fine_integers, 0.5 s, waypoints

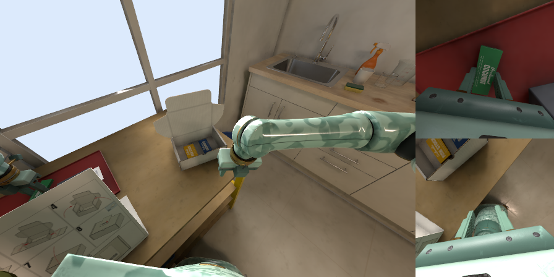R 389 -37 969, 13 13 -98, 19 -98 -11, 45. L 297 727 818, -1 -1 -100, 31 -95 1, 39. Base. Camera 141 10 1387, 68 8 -73, 11 -99 0
38853,-3737,96882,-29982,-2827,-2176,4496,29744,72723,81832,30972,4852,-124,3915,0,0,0

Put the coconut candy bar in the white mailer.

38860,-3743,96880,-29979,-2825,-2176,4496,30604,71258,91231,30989,4844,-109,3221,-1,5,0
